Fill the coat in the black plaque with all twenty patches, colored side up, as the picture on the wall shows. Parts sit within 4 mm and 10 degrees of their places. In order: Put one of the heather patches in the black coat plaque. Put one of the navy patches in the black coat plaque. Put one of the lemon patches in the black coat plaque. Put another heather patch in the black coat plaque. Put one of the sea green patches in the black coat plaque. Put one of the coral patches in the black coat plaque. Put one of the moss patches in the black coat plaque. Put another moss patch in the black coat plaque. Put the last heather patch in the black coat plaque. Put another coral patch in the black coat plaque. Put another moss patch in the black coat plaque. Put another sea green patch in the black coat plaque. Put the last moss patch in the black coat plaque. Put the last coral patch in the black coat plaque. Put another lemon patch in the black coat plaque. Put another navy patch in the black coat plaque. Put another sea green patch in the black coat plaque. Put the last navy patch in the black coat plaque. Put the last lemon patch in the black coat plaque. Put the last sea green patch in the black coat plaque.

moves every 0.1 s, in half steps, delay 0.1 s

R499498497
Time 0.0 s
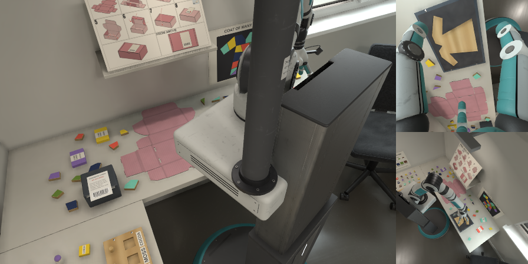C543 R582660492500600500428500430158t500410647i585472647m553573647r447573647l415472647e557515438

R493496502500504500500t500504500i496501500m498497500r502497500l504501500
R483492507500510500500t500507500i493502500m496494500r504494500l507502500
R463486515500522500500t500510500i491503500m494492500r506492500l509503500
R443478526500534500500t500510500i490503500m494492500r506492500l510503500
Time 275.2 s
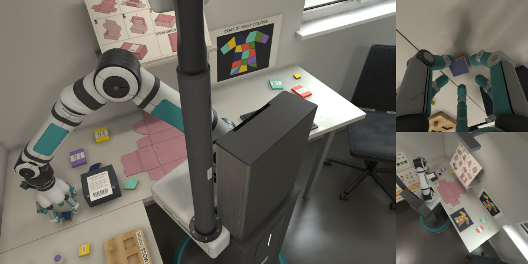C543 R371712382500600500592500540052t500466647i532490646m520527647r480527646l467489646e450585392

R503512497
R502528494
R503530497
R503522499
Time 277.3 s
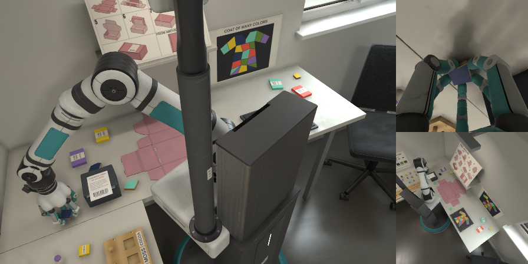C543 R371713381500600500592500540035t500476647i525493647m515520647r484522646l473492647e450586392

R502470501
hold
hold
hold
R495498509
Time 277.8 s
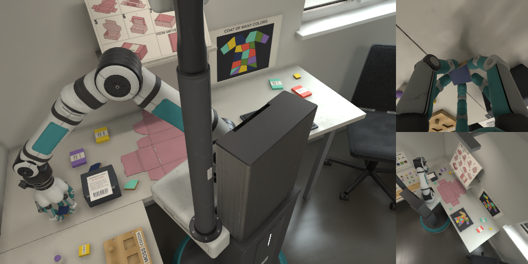C543 R371710381500600500592500540035t500476646i525493647m515520647r484522646l473492647e451584392

R484498522
R467498542
R454498563
R446498588
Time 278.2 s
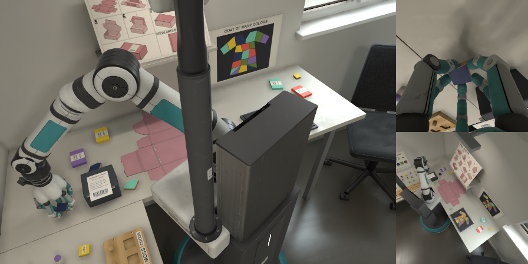C543 R366710388500600500592500540035t500476646i525493647m515520647r484522646l473492647e447588395

R446498607
R460498622
R484498627
R521496623
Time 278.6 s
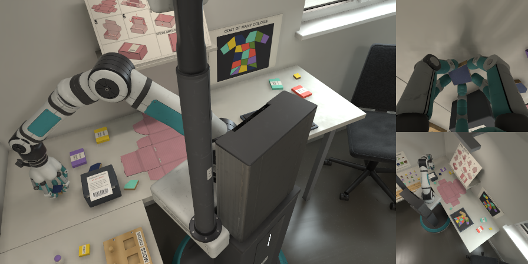C543 R356710412501600500592500540035t500476646i525493647m515520647r484522646l473492647e442594406

R554496612
R585496595
R604496580
R616496565502496501500
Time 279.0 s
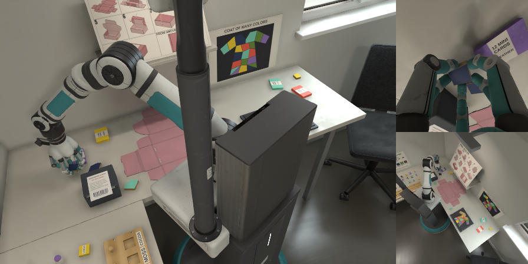C543 R368710435500600500592500540035t500476646i525493647m515520647r484522646l473492647e451586415

R621498556501490498500
R622498550501480498500i495499498m495497497l505501498
R626498547500470500500
R627498543500464500500
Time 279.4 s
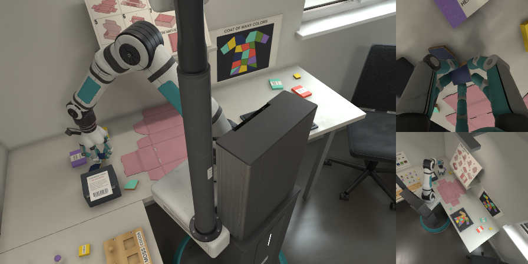C543 R394710447500600500587500550035t500476646i525493646m515520647r484522646l473491647e465576419

R627498543501464498500
R625498543501464498500
R625498543501464498500
R626498545503466499500t500503499i496499499m497497499
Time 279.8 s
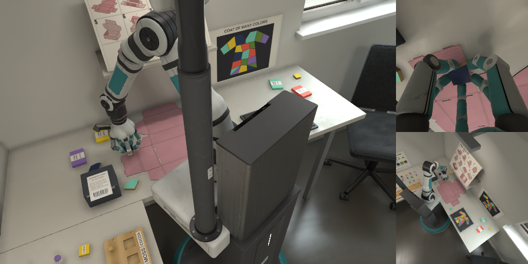C543 R421710456499600499570501571035t500476646i525493646m514520646r484521646l473491647e479570420

R626498545501466498500
R627498543501464498500
R627500541501464498500
R628498540501464498500
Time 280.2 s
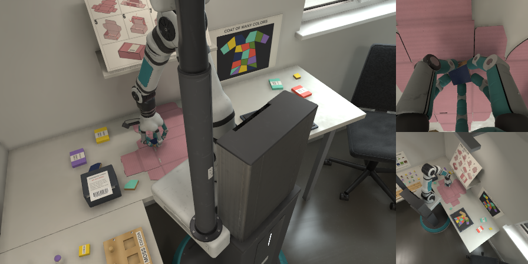C543 R448710466499600500549500587035t500475647i525492646m515520647r484521646l473491647e492566420

R628498540501464498500
R627498537501464498500
R627500535501464498500
R630498534501464498500
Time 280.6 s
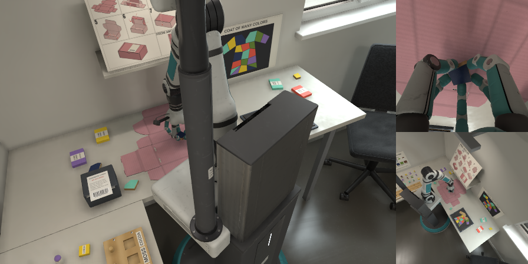C543 R475710474499600500525501597035t500475647i525492646m515520647r484521646l473491647e501565420

R631498530501464498500
R632498528501464498500
R632500528501466498500
R632500528501466498500
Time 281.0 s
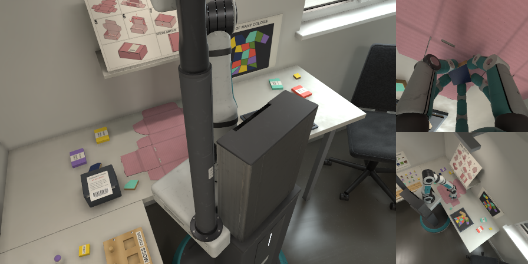C543 R503710480499600500498500600035t500475647i525492646m515520647r484521646l473491647e509565421

R630498528501464498500
R630498526501464496500
R632498526501464496500
R630498526501464498500
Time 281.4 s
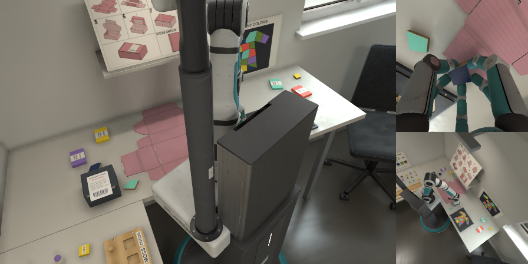C543 R531710485499600500472500596035t500475647i525492646m515520647r484521646l473491647e518566426

R627500522501466498500
R611500519501470498500
R592500515499476497500
R564502510499484497500
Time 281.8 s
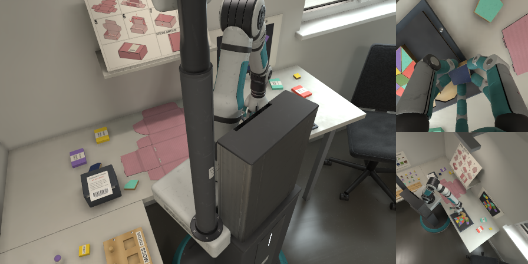C543 R556710489499600500450499587035t500475647i525492646m515520647r484521646l473491647e527570432

R538506506501490498500
R516512503
R504514499
R498514499501500498500
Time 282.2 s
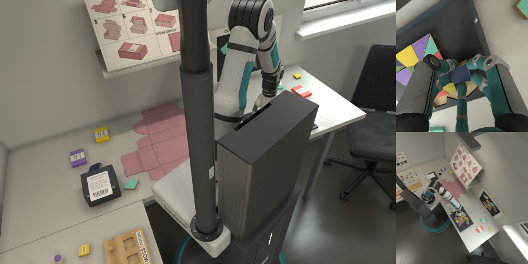C543 R564712491499600500445500583034t500476647i525492646m514519647r484522646l473491647e531572434

R498510499i497499499m498499499r501497499l505502498
Rt500501500i499500500m499500500r500499500l502501500
Rt500499500i501500500m500501500r500501500l499500500
Rm500501500r499501500
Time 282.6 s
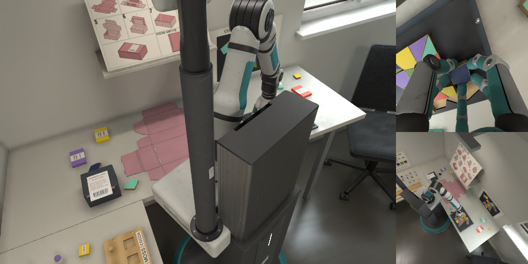C543 R564713491500600500445500583036t500475647i525493647m515520647r484522646l472490647e531572435

Rt500499500i501499500m501501500r499501500l499500500
Rt500499500i501499500m501501500r499501500l499500500
Rt500497500i503499500m502503500r498502500l497499500
Rt500494500i505498500m504506500r497504500l495498500
Rm503505500l496499500
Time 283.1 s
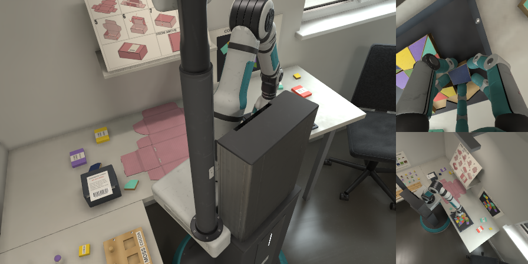C543 R564714491500600500445500583040t500472647i527492647m516522647r483524646l470490647e531572435

Rl499500500
Rr500500501
Rl502501500
hold
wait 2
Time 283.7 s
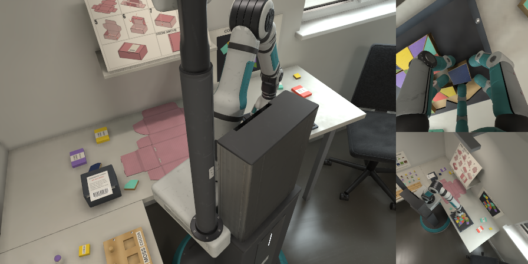C543 R564714491500600500445500583048t500468647i531490647m519526647r481526647l469490647e531572435

hold
R496500499
hold
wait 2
R501496498
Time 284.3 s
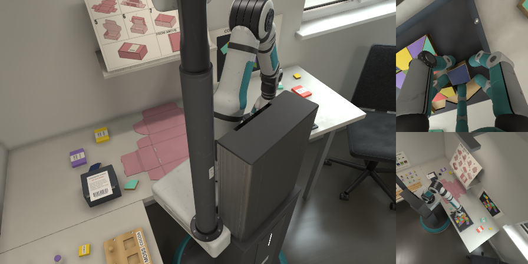C543 R563714490500600500445500583048t500468647i531490647m519526647r481526647l469490647e531572435

R499492497
R498488499
R498488499
R498488499499500496500t500504500i496501500m498497500r503496500l504501500
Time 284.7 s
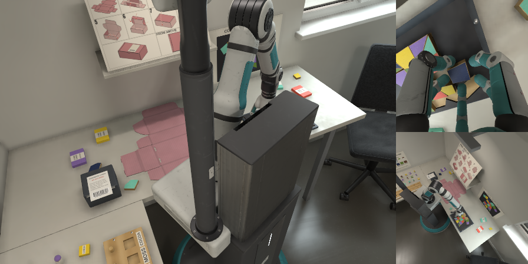C543 R563712490500600500445500583048t500468647i531490647m519526647r481526647l469490647e530571434

R497488497502502488500t500505500i495501500m497496500l505502500
R496488499506502481500t500502500i498501500m499498500r501498500l502501500
R494488498506502475500t500504498i495502498m496495498r504495497l506502497
R492492498508502469500t500501500i498501500m499499500r501499500l502500500
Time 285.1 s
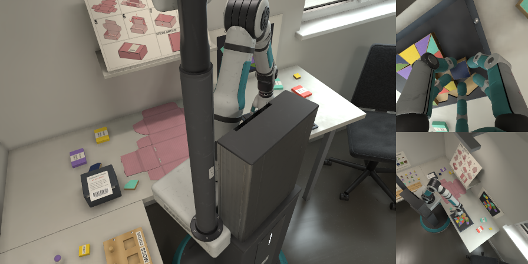C543 R563710490513599503446505584040t500472647i527491646m517523646r484522647l473491647e526569431

R490496497509504467500t500501500l501500500
R490502497508504469500r499501501
R494508498506502475500
R496510499504500487500
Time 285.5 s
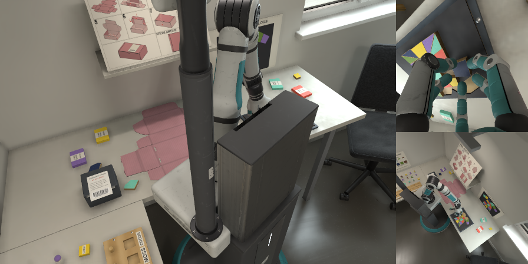C543 R562710490534594508449511585038t500473647i526492647m516522647r484522647l474492647e521568430

R500510500
R502508501
R508504502
R510500503
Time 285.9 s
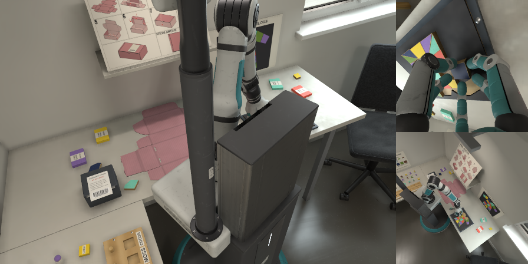C543 R562712490536593509449511585038t500473647i526492647m516522647r484522647l474492647e521569432

R512500502
R512500502
R511498504
R508498502
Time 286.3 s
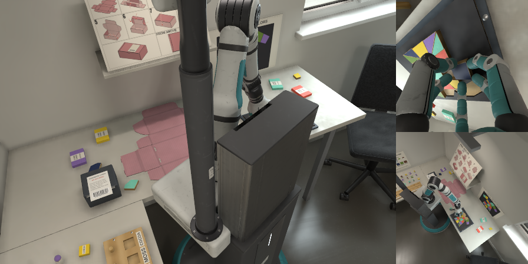C543 R565712491536593509449511586038t500473647i526492647m516522647r484522647l474492647e522569432

hold
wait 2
R502498501
R506498502
R510500503
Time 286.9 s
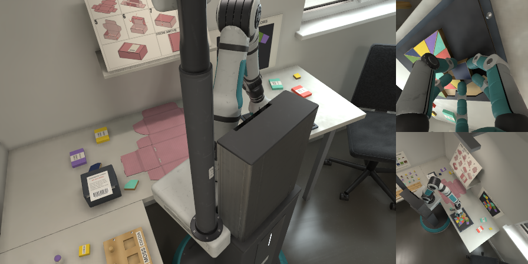C543 R566712491536593509449511585038t500473647i526492647m516522647r484522647l474492647e523569433

R511500504
R511498504
R510498503
R508498502
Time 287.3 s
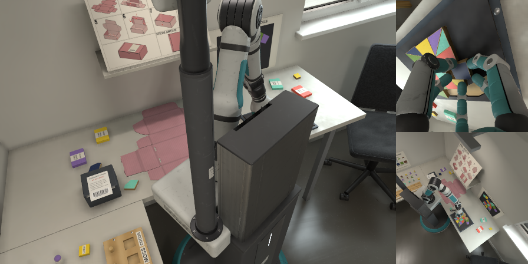C543 R568712492536593509449511585038t500473647i526492647m516522647r484522647l474492647e524570433

R508498502
R508498502
R508500502
R508500502
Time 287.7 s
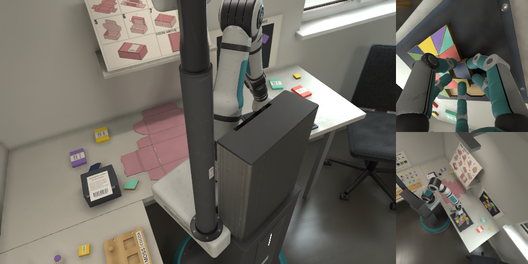C543 R570712493536593509449511585038t500473647i526492647m516522647r484522647l474492647e524570434

R508500502
R508498502
R508498502
R508498502
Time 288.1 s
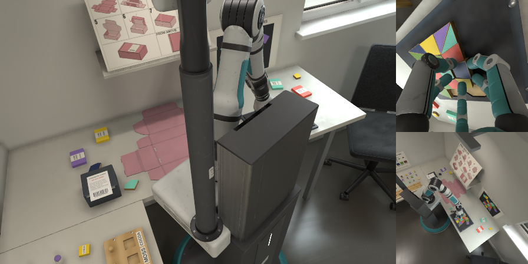C543 R571712494536593509449511585038t500473647i526492647m516522647r484522647l474492647e525570434

R506498502
hold
R498500499
R494500498
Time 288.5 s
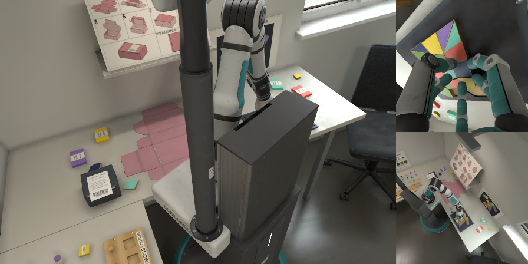C543 R572712494536593509449511585038t500473647i526492647m516522647r484522647l474492647e526571435

R492498498
hold
hold
R501498498
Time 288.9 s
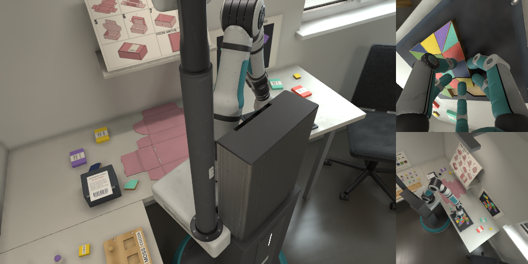C543 R571712494536593509449511585038t500473647i526492647m516522647r484522647l474492647e525570434

R501492498498502506500
R503486499496502513500
R503486499495500522500
R503490499493500527500
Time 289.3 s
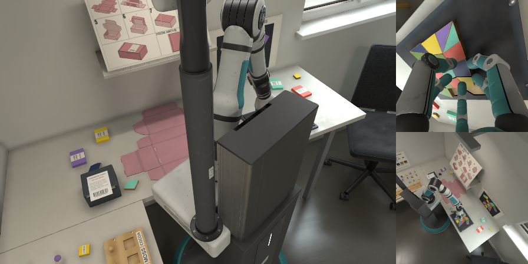C543 R572710494530595507449510586038t500473647i526492647m516522647r484522647l474492647e526570433

R502492501494500532500
R502492501493500534500
R502492501493498534500
R501494503495498522500
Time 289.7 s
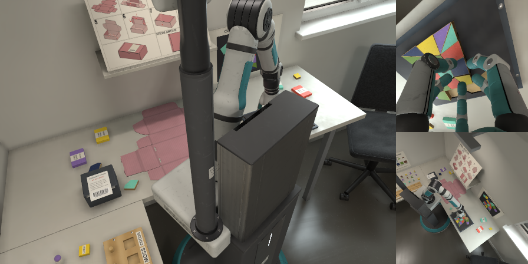C543 R572708494507600502448502585038t500473647i526492647m516522647r484522647l474492647e532572434

R499498502497500510500
R498498499499500502500
hold
hold
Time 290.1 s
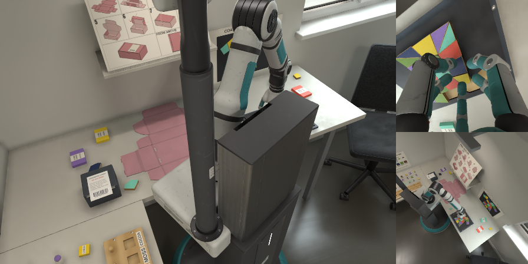C543 R571708494500600500447500585038t500473647i526492647m516522647r484522647l474492647e533572435

B494499500
B481497500
B465494500
B453492500
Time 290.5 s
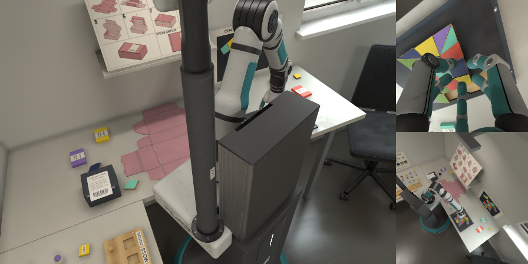C543 R575708491500600500447500585038t500473647i526492647m516522647r484522647l474492647e539572430

B446491500
B444491500
B447492500
B456493500
